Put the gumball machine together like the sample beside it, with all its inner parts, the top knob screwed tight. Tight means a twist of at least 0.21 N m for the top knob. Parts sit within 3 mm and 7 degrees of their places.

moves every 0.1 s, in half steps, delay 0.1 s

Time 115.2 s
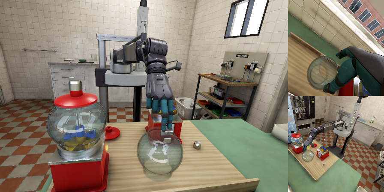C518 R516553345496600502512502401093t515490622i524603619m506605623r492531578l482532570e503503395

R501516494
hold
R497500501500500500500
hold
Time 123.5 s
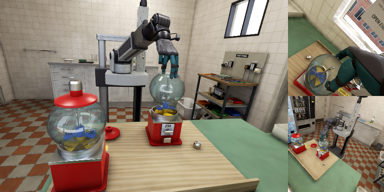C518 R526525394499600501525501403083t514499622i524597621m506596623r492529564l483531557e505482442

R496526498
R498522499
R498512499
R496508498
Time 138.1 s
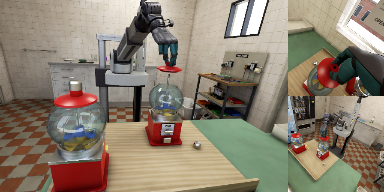C518 R526512395516598508537501407022t515527622i524563623m506564623r492528565l483531557e496471437

R497506496501500498500
R498514495
R498516495
R499514497
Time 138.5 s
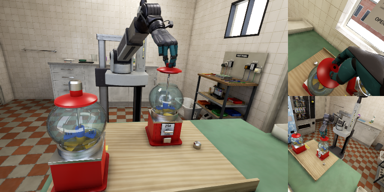C518 R526514394517598508537501407022t515527622i524563623m506564623r492528565l483531557e496474437

R498512499
R498510499
R496506498
hold
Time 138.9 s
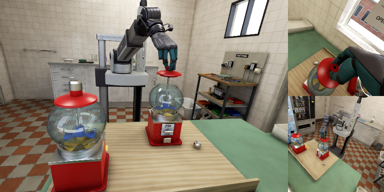C518 R526517394517598508537501407022t515527622i524563623m506564623r492528565l483531557e496476437

hold
R498498499
hold
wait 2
R498510499
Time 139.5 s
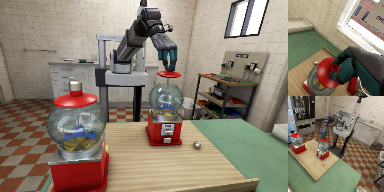C518 R526517394517598508537501407022t515527622i524563623m506564623r492528565l483531557e496476437

R498522499
R496532498
R496534498499500497500
R496530498
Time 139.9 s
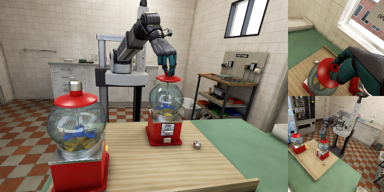C518 R526524394518598508537501407022t515527622i524563623m506564623r492528565l483531557e495482437

R496522498500500500500
R498516499
R498514499
R498508499
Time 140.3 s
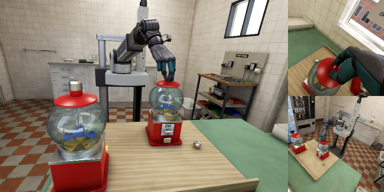C518 R526528394518598508537501407021t515527622i524563623m506564623r492528565l483531557e495485438

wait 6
Rt501508498i499495499m500496499r500500499l501500500
Rt500499500i500499500m500499500r500500501l499500500
Ri500501500m500501500r499500500l500500501
Rr500500499l500500501
Rt500499500i500501500m500501500r500500499l501500500
R498498499i500501500m500502500
R498484499t500495500i500505500m500506500r500500501l500500501
R499464497t500493500i500512499m500511500r499501505l500500502
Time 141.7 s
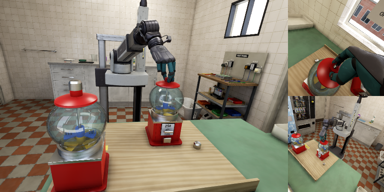C518 R526528394518598508537501407027t515524622i524566623m506566623r492528565l483531557e495484438

R497442496499502502500m500509500r499501506l500500509
R502430496500506504500t500498500i500506499r499503507l500500506
R525450486499512506500i500501500m500501500r500502507l499501509
R550486474497516510500r500502504
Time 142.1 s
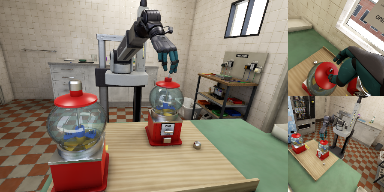C518 R528514393515599506532501405043t515518622i524577623m506576623r491530574l482531565e500473437

R565524466496518512500r500501503l500501505
R572552461497516510500r500500502
R575564460497514510500l500501502
R575566460497516510500r500500501
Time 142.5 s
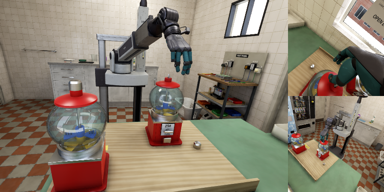C518 R542522386508600503521502402042t515519622i524576623m506576623r492531578l482532569e519480431

R574568462497516510500
R569570464499516511500
R557580469499516511500
R543590478499516511500
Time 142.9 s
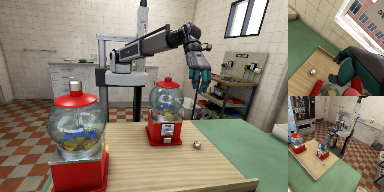C518 R557537378499600502509502400042t515519622i524576623m506576623r492531578l482532570e539492424

R524598488499516511500
R512602495500516509500
R504604497500514509500
R500602500500514509500
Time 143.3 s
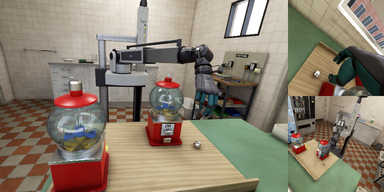C518 R562563376491600502495502400042t515519622i524576623m506576623r492531578l482532570e549512423

R500598500500514509500
R499588497500514509500
R499566497501510507500
R500544500502506505500
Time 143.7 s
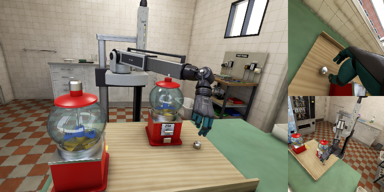C518 R562580376485599503486501401042t515519622i524576623m506576623r492531578l482532570e554528422

R499522502
hold
hold
hold
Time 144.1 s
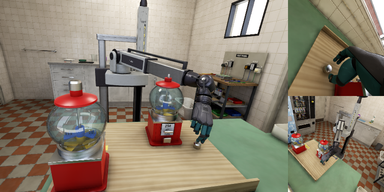C518 R562584376483599504484501401042t515519622i524576623m506576623r492531578l482532570e555531422

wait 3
R499512497
R499524497498500499500
R498530499
R498530499
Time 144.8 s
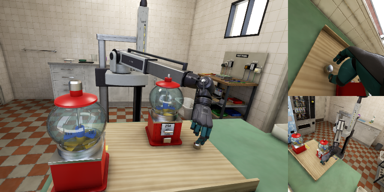C518 R562588376484599503484501401042t515519622i524576623m506576623r492531578l482532570e555535422

R498526499
R498524499
R498514499
hold
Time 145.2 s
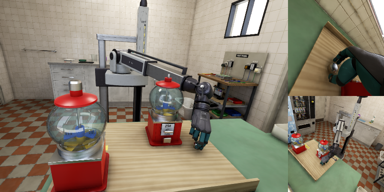C518 R562594376484599503484501401042t515519622i524576623m506576623r492531578l482532570e555539422

hold
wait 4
Rt500504500i500497500m500496500
Rt500505500i500496500m500495500
Rt500505500i500496500m500495500
